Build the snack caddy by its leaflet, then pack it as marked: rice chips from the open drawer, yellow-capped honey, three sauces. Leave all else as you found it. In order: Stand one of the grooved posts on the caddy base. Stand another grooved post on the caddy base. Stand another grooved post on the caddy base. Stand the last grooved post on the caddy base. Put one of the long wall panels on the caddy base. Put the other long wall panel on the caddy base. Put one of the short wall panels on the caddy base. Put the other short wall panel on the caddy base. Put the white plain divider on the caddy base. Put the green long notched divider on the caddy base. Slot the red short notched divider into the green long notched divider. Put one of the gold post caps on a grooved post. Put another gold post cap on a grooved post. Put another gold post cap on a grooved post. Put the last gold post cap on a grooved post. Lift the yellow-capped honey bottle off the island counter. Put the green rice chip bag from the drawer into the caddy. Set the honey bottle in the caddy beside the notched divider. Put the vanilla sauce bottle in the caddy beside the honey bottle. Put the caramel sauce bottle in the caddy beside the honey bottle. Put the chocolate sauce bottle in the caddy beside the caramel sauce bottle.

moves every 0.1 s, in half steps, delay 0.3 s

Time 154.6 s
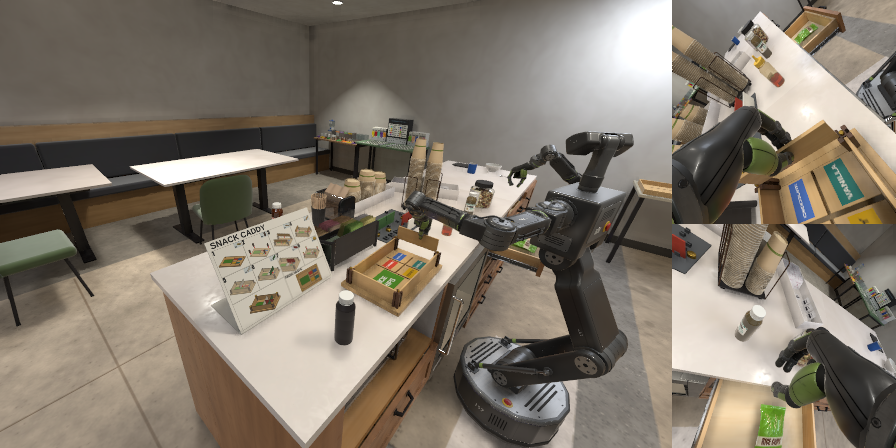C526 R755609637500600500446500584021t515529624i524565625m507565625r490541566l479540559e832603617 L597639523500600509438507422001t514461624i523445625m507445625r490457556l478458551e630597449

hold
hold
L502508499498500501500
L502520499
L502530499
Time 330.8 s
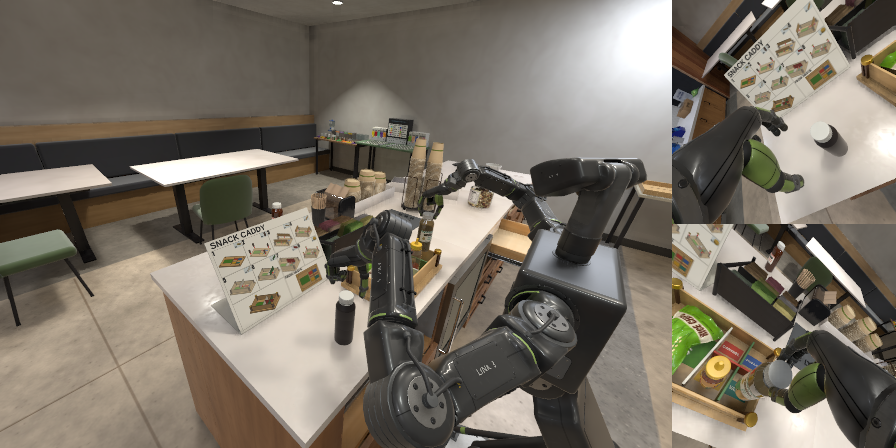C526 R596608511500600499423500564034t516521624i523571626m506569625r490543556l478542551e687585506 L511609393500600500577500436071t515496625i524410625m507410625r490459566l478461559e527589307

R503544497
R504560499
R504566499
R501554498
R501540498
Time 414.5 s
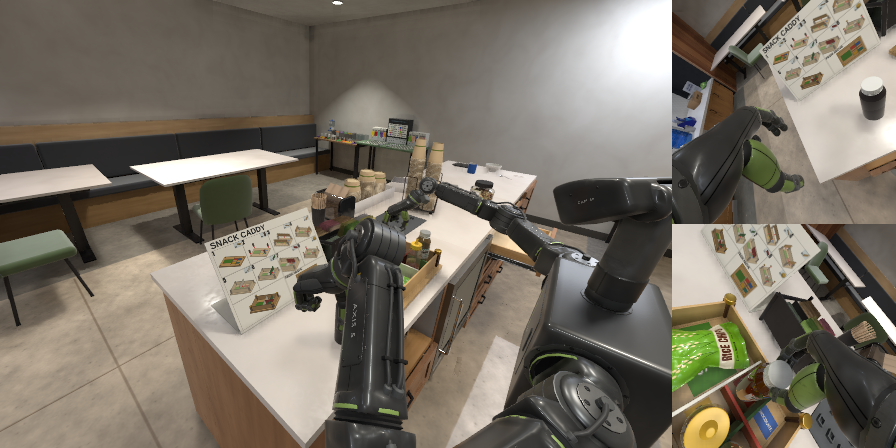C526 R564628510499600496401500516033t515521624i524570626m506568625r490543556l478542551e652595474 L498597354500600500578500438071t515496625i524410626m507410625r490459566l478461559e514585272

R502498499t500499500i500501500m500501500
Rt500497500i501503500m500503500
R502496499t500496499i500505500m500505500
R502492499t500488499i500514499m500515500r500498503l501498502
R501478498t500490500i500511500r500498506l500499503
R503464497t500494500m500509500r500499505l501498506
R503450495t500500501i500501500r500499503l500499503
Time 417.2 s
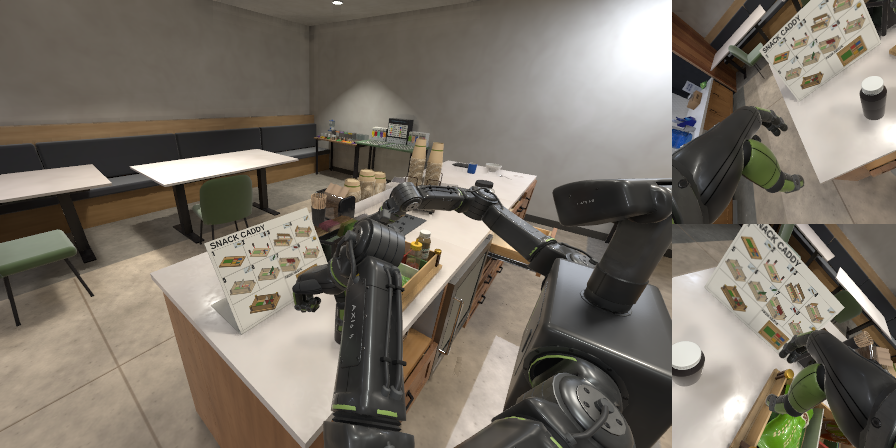C526 R523613436500600499416501554059t515510624i524584625m506584625r490541566l479539560e610575458 L497597354500600500578500438071t515496625i524410626m507410625r490459566l478461559e514585272

R459508419500512500500
R472518444500508500500e455500449
R487528471500506500500
R497524490501502502500
R504518499
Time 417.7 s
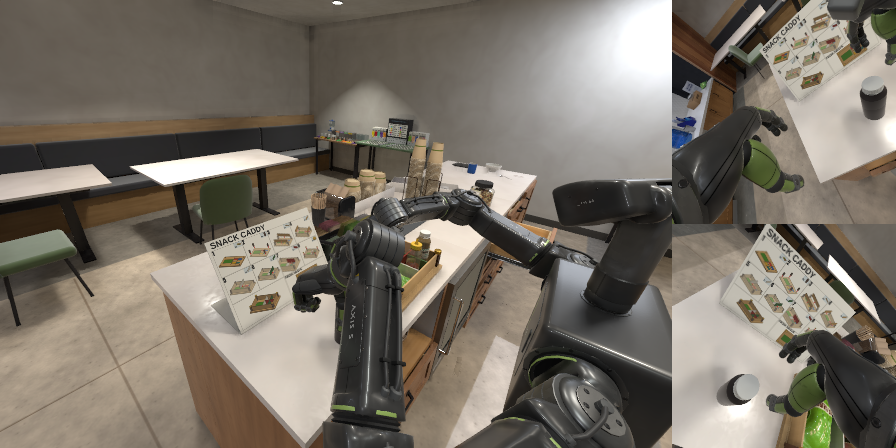C526 R510615413500600500423500564059t515510624i524584625m506584625r490541566l479539560e592573440 L497597354500600500578500438071t515496625i524410625m507410625r490459566l478461559e514585272

R504508501
R502502499500500500500
R502498499
hold
hold
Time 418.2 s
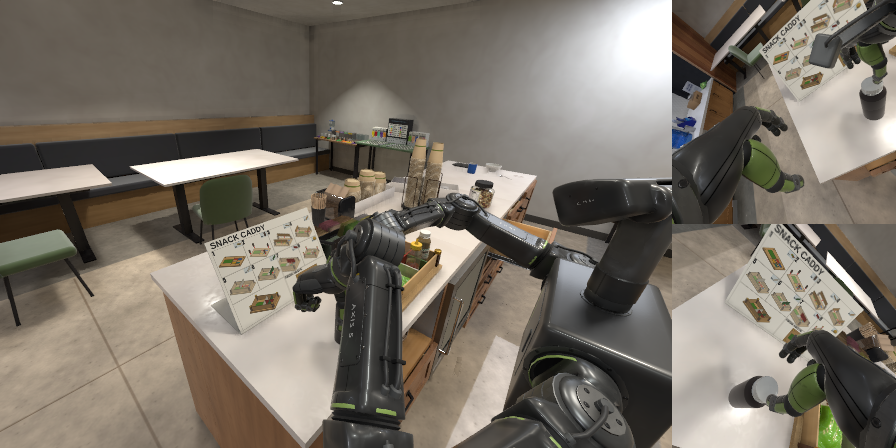C526 R509620410500600500425500566059t515510624i524584625m506584625r490541566l479539560e591575440 L497597354500600500578500438071t515496625i524410626m507410625r490459566l478461559e514585272

hold
hold
hold
R504498501
hold
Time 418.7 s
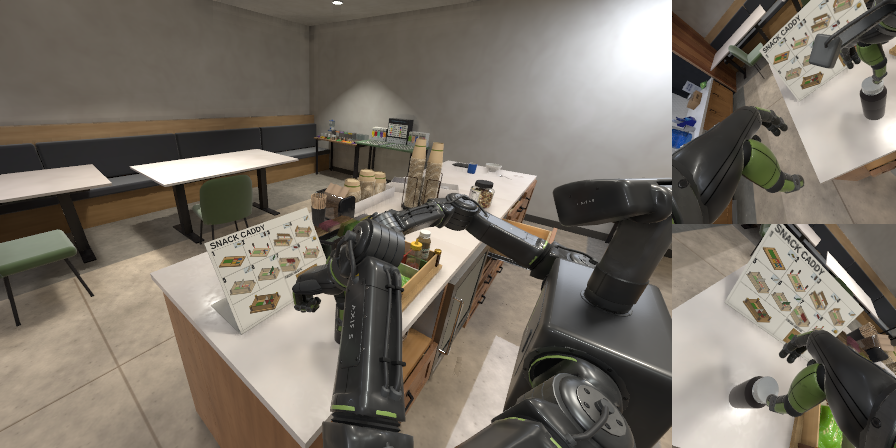C526 R508620410500600500425500566059t515510624i524584625m506584625r490541566l479539560e591575440 L497597354500600500578500438071t515496625i524410626m507410625r490459566l478461559e514585272

R505498503
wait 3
R517516493
R528534489
R521544494
R510542499
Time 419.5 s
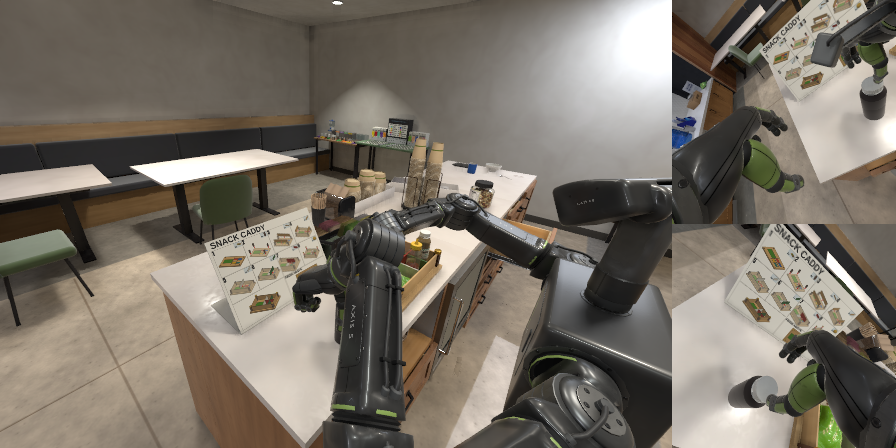C526 R510622410500600500425500566059t515510624i524584625m506584625r490541566l479539560e591576441 L497597354500600500578500438071t515496625i524410626m507410625r490459566l478461559e514585272

R504532499
R504518499
R504508499
hold
hold
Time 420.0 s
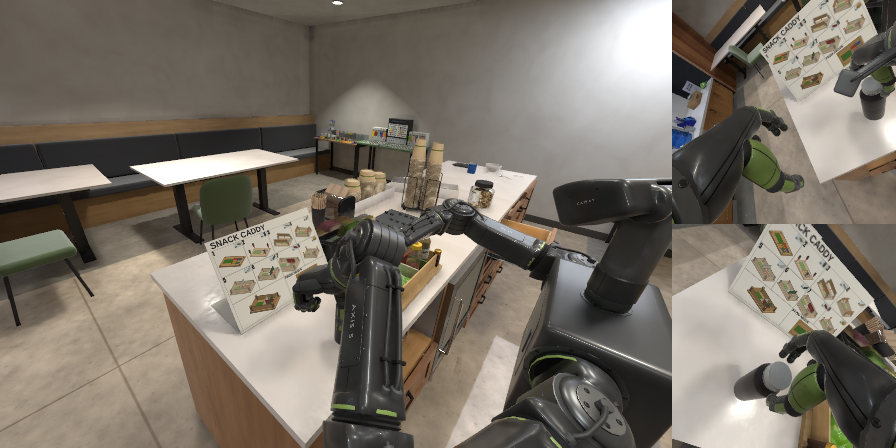C526 R512631409500600500425500566059t515510624i524584625m506584625r490541566l479539560e591581443 L497597354500600500578500438071t515496625i524410626m507410625r490459566l478461559e514585272

hold
Rt500505500i500495500m500495500
hold
Rt500505500i500495500
Rt500504500i500495500m501496500
Rt500504500i500495500m501496500
Rt500504500i500495500m500496500
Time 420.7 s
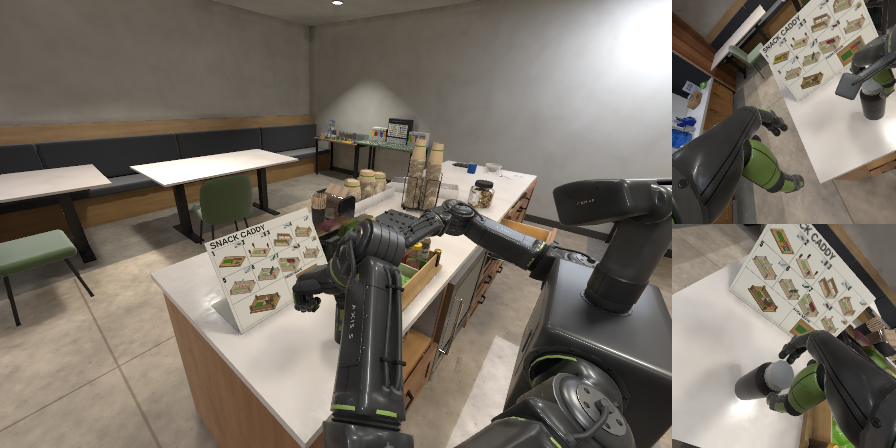C526 R512632409500600500425500566051t515514624i524579625m506579625r490541566l479539560e591581443 L497597354500600500578500438071t515496625i524410625m507410625r490459566l478461559e514585272

Rt500504500i500495500m500496500
Rt500504500i500495500m500496500
Rt500504500i500498500m500496500
Rt500499500i500501500m500496500
Rt500506499i500496499m500498499
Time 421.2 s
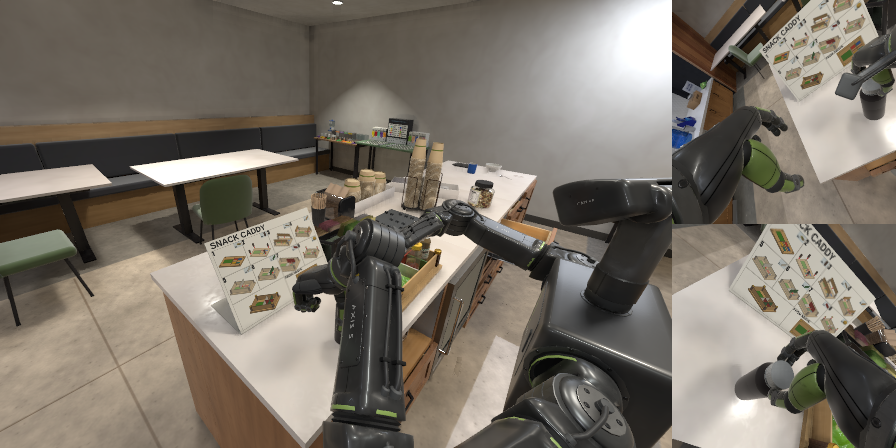C526 R512632409500600500425500566040t515519624i524573625m506574625r490541566l479539560e591581443 L497597354500600500578500438071t515496625i524410626m507410625r490459566l478461559e514585272

Rt501520495i499489497m500492497r500500498l500500498
Rt502527493i499486497m499490496r500500497
Rt502525494l501500497
Rt502525494m499489497r500500497l501501497
Rt502525493i498486497m500488497r500500497
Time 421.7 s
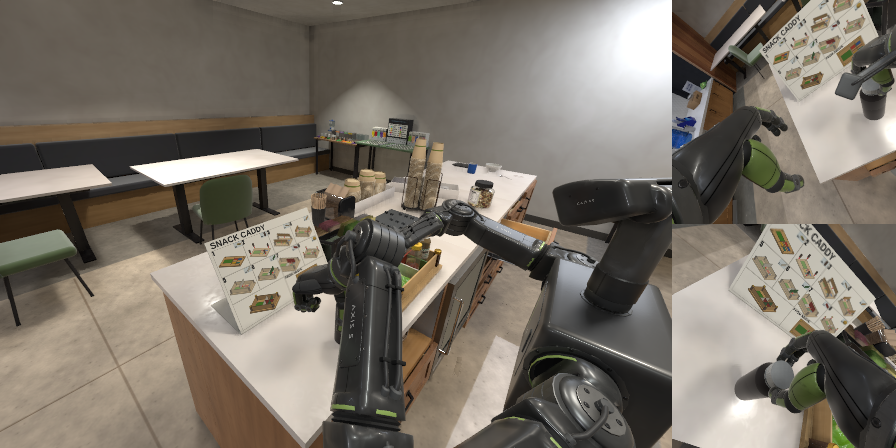C526 R512632409500600500425500566035t515521624i524571625m506571624r490541564l479539558e591581443 L497597354500600500578500438071t515496625i524410625m507410625r490459566l478461559e514585272

Rt503526493l500500498
Rm500488496r500500497l500500498
Rt503527492i497485496l500500498
Rm500488496r500500497l500501498
R502496501l500501498
R502492501
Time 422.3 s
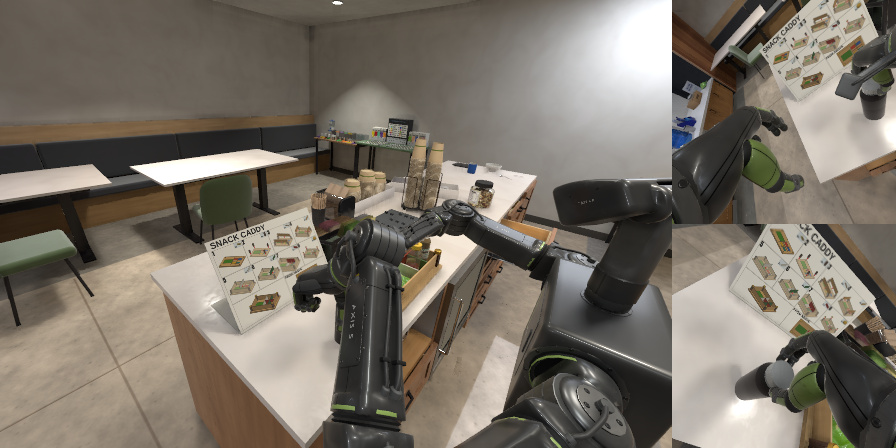C526 R512632409500600500425500566035t515521624i525571625m506571625r490541560l479539554e591581443 L497597354500600500578500438071t515496625i524410626m507410625r490459566l478461559e514585272

R505476503r499501499l500501499
R508450506t503529491i498484496m500487495l500501499e508470498
R513428517t503532489i498483495m500485494r499501499
R523410533t504534488i498481495m500484494r500501499l500501499
R530404545
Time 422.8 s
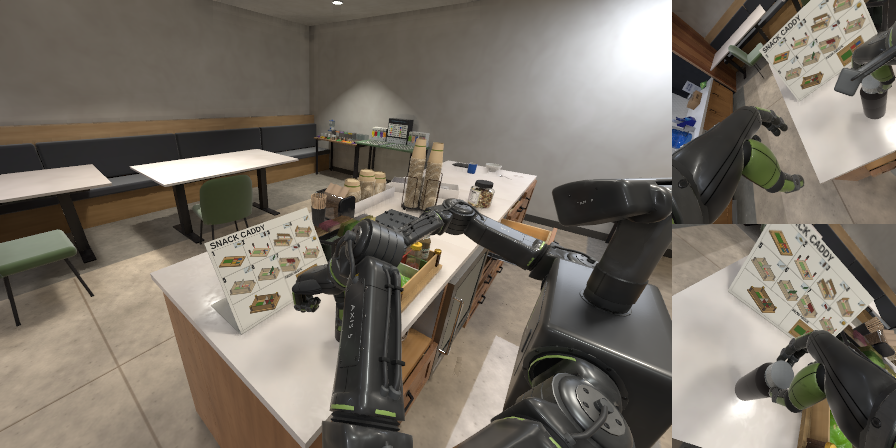C526 R513627410500600500425500566035t515521624i524571625m506571625r490541557l478541552e592578443 L497597354500600500578500438071t515496625i524410626m507410625r490459566l478461559e514585272

R535404552r500502499
R535408552e541460519
R532408551e539460513
R532406551e537466512
R533406553e534468509
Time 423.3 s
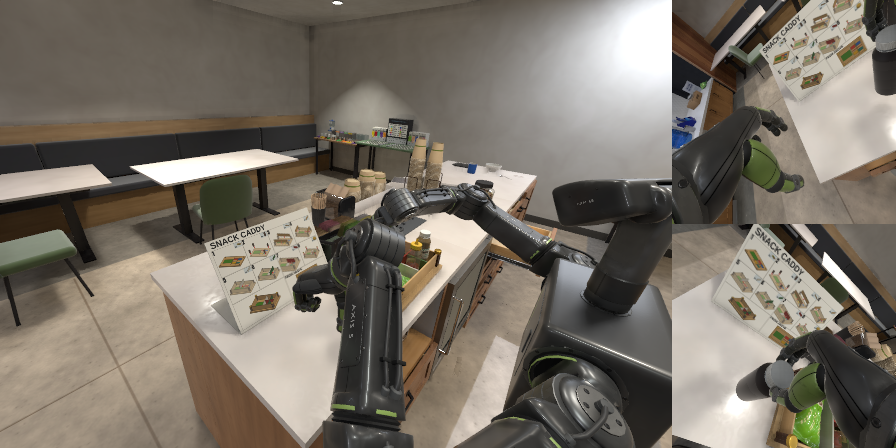C526 R520601423500600500425500566034t515522624i524571626m506571625r490543556l478542551e602567448 L497597354500600500578500438071t515496625i524410626m507410625r490459566l478461559e514585272

R536412556e536470508
R540420563500498500500e537476512
R545438574e542488521
R551464585e549502531
R555484592e555512536
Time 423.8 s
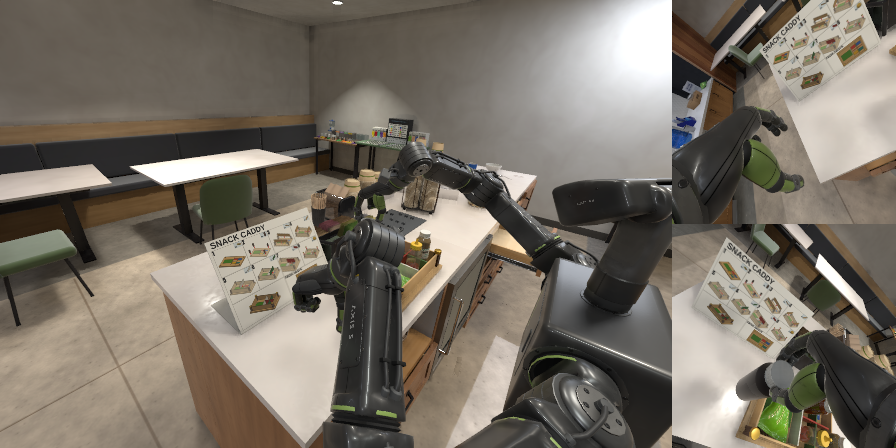C526 R528580437500600500424500565034t515522624i524571626m506571625r490543556l478542551e613559452 L497597354500600500578500438071t515496625i524410626m507410625r490459566l478461559e514585272

R556492594e555518536
R555494592e554520532
R557496591e555520529
R557496591500498500500e549520525
R555496592e544518520
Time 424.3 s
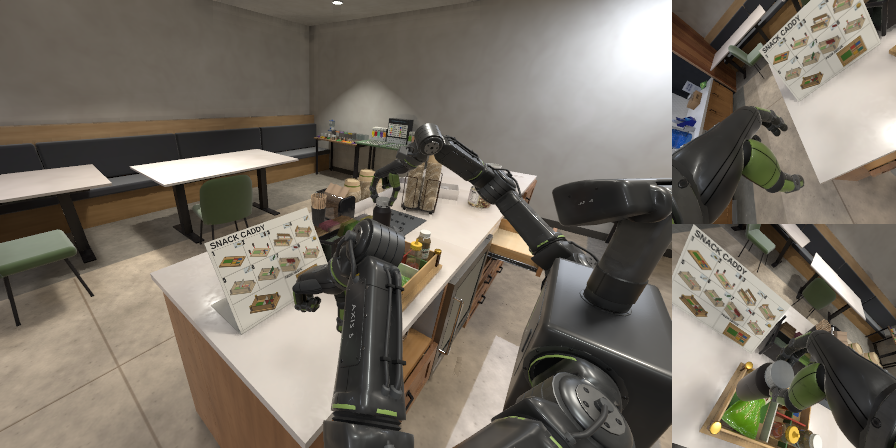C526 R542576462500600500424500565034t515522624i524571626m506571625r490543556l478542551e628562461 L497597354500600500578500438071t515496625i524410626m507410625r490459566l478461559e514585272

R555496592e541518517
R555496592502500499500e538516514
R555496592e530512510
R554496590e525510507
R554496590e518508505
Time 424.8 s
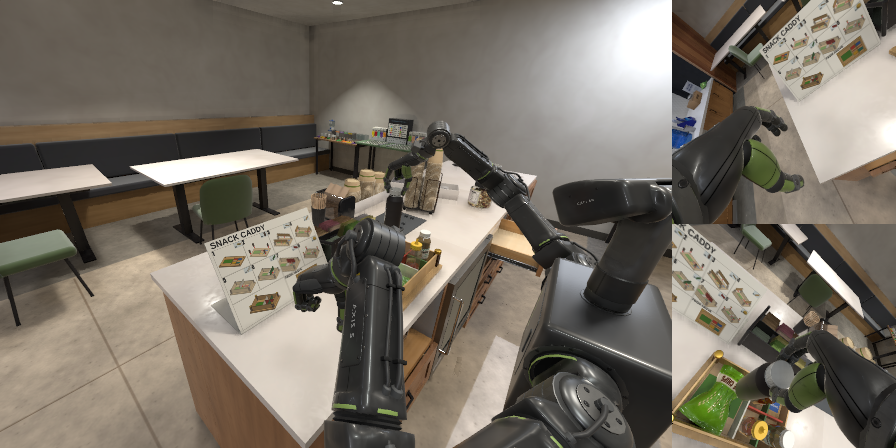C526 R558576490500600500423500564034t515522624i524571626m506571625r490543556l478542551e640567467 L497597354500600500578500438071t515496625i524410626m507410625r490459566l478461559e514585272

R554496590500498500500e509506503
R554498588e502504501
R552506589e499502498
R543530573
R528564546
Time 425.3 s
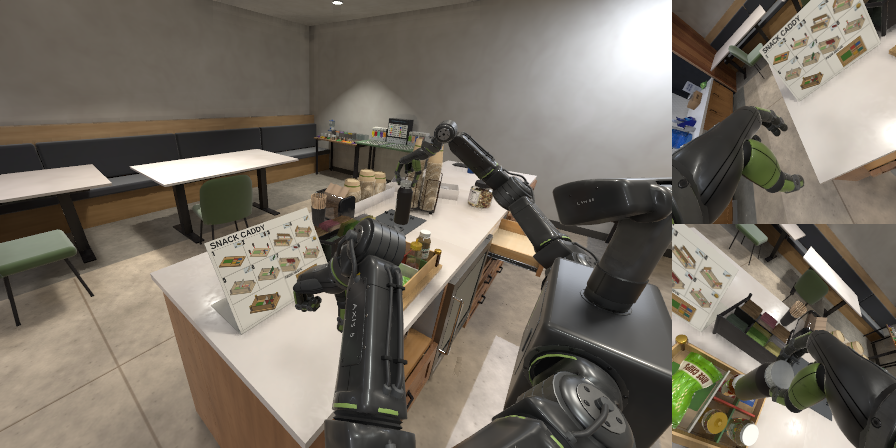C526 R571576513500600500423501563034t515522624i524571626m506571625r490543556l478542551e645569468 L498597354500600500578500438071t515496625i524410626m507410625r490459566l478461559e514585272

R515588521
R506596506
R501584498
R501564496
R501540496
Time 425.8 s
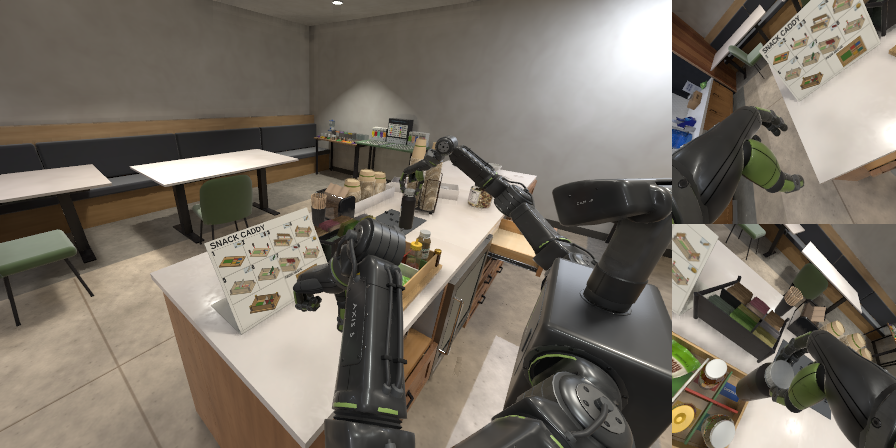C526 R578595526501600500423501563034t515522624i524571626m506571625r490543556l478542551e652580472 L498597354500600500578500438071t515496625i524410626m507410625r490459566l478461559e514585272

R501522496
R501510496e502500501
Re500496500
hold
hold
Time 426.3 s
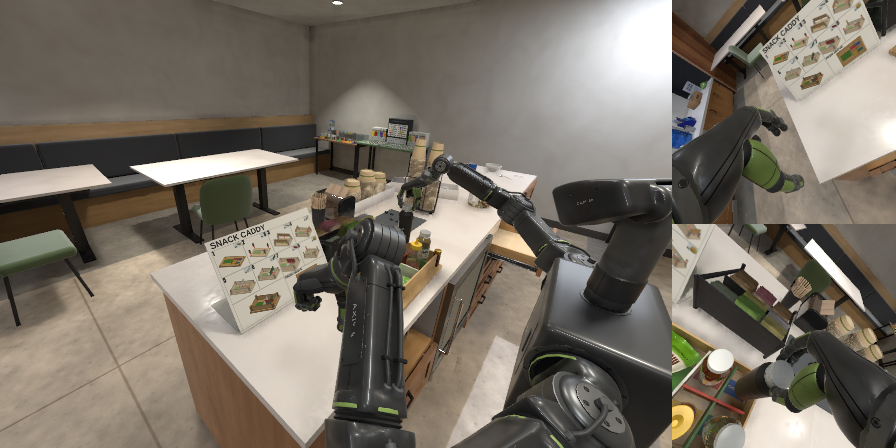C526 R578607525501600500423501563034t515522624i524571626m506571625r490543556l478542551e657585473 L498597354500600500578500438071t515496625i524410626m507410625r490459566l478461559e514585272

hold
hold
hold
R501494496
R498494494
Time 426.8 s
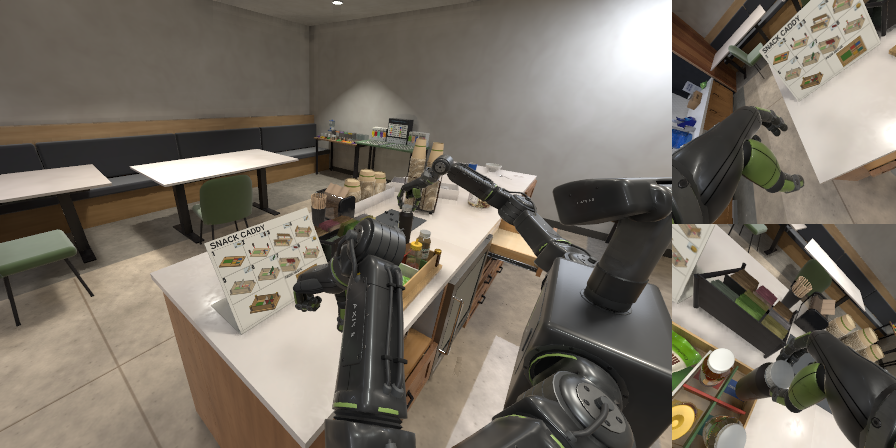C526 R578607525501600500423500563034t515522624i524571626m506571625r490543556l478542551e657585473 L498597354500600500578500438071t515496625i524410626m507410625r490459566l478461559e514585272

hold
hold
hold
R502518493501500502500
R502544493t505533488i497480494
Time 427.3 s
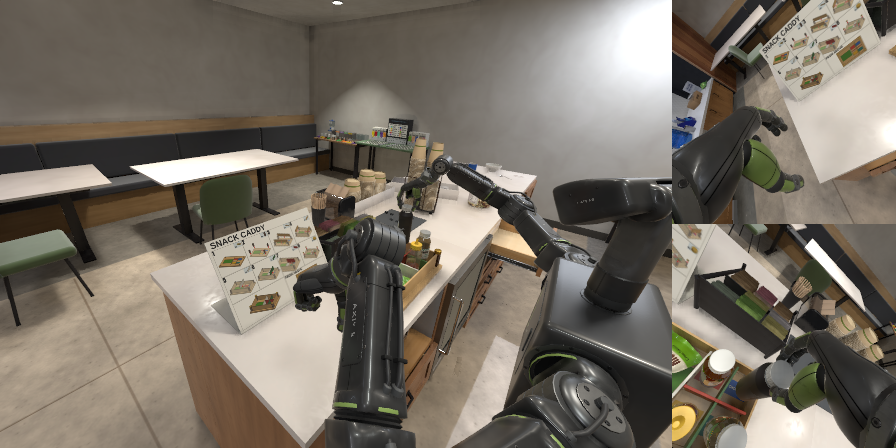C526 R577607525501600500423500563034t515522624i524571626m506571625r490543556l478542551e657585473 L498597354500600500578500438071t515496625i524410626m507410625r490459566l478461559e514585272

R505562494501500502500
R503566497
R502556499
R501538498
R501522496
